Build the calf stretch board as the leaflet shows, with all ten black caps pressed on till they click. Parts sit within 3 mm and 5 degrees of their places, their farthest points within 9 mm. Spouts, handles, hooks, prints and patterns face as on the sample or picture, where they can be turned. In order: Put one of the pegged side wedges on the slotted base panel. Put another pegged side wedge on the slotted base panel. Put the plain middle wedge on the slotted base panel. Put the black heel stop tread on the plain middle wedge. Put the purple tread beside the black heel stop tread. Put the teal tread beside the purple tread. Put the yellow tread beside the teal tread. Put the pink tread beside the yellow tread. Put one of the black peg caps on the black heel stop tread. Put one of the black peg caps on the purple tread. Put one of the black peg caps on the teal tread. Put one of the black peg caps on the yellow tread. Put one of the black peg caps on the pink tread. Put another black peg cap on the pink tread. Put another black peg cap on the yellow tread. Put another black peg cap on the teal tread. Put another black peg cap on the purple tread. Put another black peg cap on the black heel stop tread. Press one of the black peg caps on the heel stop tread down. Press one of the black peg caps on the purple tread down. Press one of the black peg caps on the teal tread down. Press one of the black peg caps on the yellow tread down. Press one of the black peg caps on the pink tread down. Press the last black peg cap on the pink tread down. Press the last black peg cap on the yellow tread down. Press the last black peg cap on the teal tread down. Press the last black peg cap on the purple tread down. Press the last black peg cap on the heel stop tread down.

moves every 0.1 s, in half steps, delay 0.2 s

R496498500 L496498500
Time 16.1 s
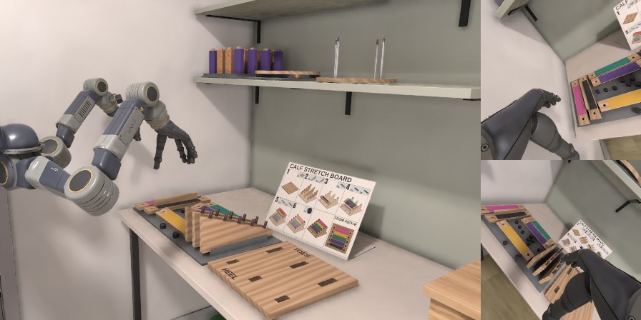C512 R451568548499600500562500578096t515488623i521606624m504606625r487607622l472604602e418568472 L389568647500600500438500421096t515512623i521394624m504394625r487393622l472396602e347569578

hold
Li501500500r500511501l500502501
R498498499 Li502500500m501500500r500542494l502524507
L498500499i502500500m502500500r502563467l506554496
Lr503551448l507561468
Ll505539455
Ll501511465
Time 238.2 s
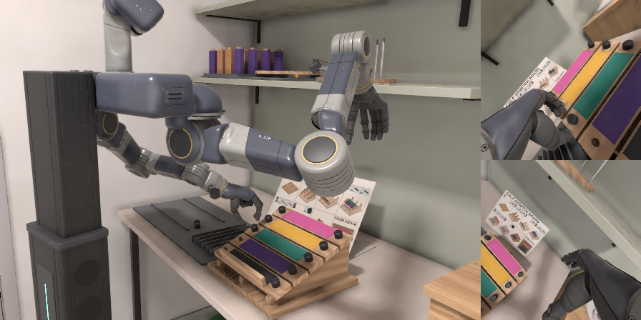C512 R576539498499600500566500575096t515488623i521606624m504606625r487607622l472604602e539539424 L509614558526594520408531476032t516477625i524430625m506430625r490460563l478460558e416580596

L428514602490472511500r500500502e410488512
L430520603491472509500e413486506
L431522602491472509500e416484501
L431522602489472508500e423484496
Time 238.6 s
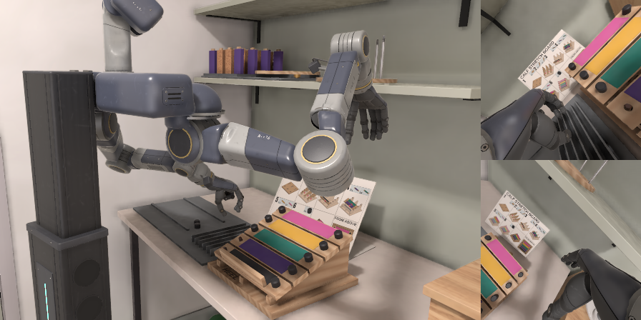C512 R576539498499600500566500575096t515488623i521606624m504606625r487607622l472604602e539539424 L494616579515597517413521456032t515477625i524430625m506430625r490460565l478461559e397577600

L432524604489472508500e429482494
L431528606489472508500e437482492
L432530604487472507500e445484489
L433534603488472505500e454486489
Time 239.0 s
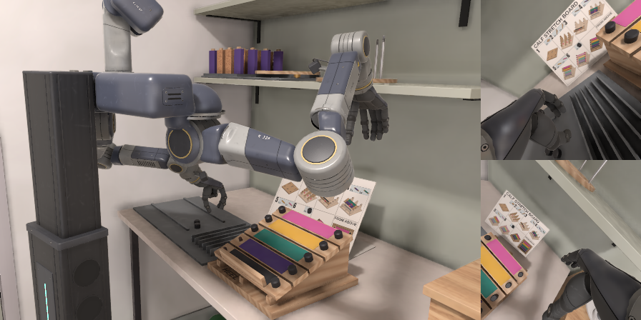C512 R576539498499600500566500575096t515488623i521606624m504606625r487607622l472604602e539539424 L479622601506599511423512437032t515477625i524430625m506430625r490460566l478461559e380574599

L437540594489474503500e465492489
L444548586489476503500e477502488
L459552562492482503500e489508490
L480550530
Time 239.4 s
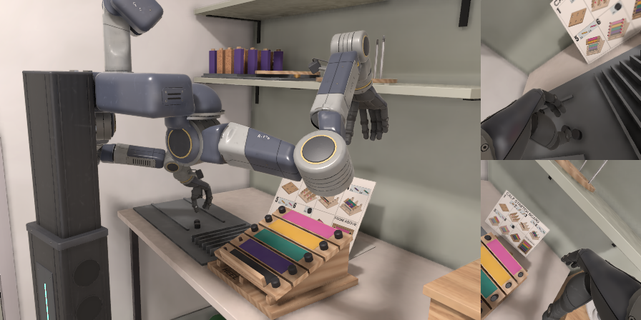C512 R576539498499600500566500575096t515488623i521606624m504606625r487607622l472604602e539539424 L466629620502600504435504424032t515477625i524430625m506430625r490460566l478461559e369571597

L494536508
L498516499
hold
hold
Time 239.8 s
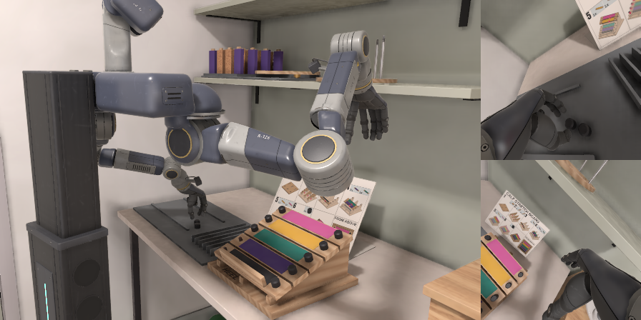C512 R576539498499600500566501575096t515488623i521606624m504606625r487607622l472604602e539539424 L461639629500600500442500419032t515477625i524430625m506430625r490460566l478461559e368573594

hold
hold
hold
L499498497
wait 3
